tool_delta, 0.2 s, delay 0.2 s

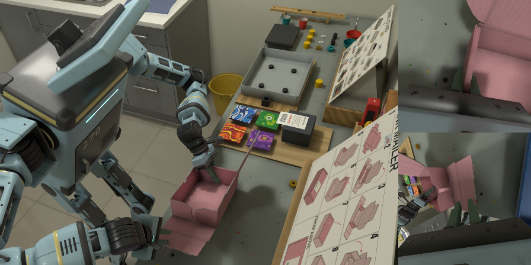R -166 927 525, 36 83 44, -22 53 -82, 16. L -10 1060 833, 44 79 -43, -35 -29 -89, 9. Base. Camera 1085, -5 70 71, 100 7 0

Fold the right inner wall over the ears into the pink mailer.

R495560497502498500500 L500497500490501494491 B500500500
